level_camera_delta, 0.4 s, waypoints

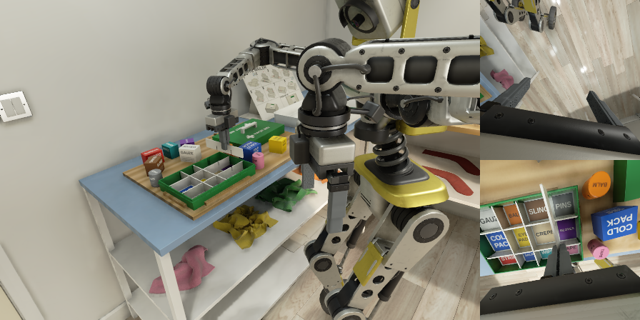R -84 394 923, 0 100 1, 66 -1 75, 2. L 105 272 385, 0 100 0, 10 0 -100, 110. Base. Camera 519, -4 44 90, 100 9 0

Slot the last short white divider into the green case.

R495531496499505500498 L500500500 B500500500
